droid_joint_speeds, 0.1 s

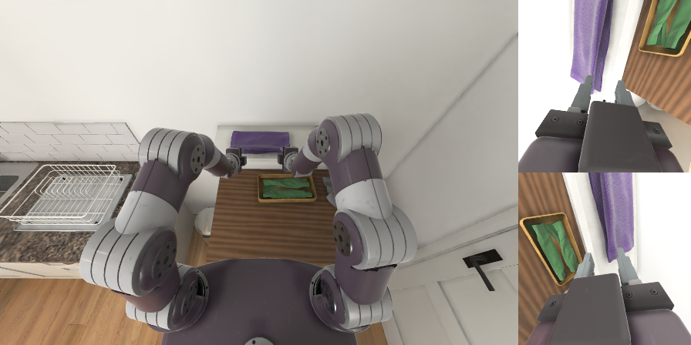R joints -9 24 28 104 -1 -30 -84, 585 -107 411, 79 13 -60, 61 1 80, 43. L joints -12 12 50 90 0 -24 -83, 577 81 410, 77 -16 -61, -62 1 -79, 43. Torso joints 987. Base. Head 0 52. Camera 20 0 1016, 61 0 -79, 0 -100 0

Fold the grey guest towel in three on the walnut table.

[-0.04, -0.30, 0.10, 0.34, -0.01, -0.17, 0.12, 0.54, -0.06, -0.35, 0.09, 0.37, 0.10, -0.11, -0.06, 0.54, 0.000, 0.000, 0.000, 0.00, 0.00, 0.00]
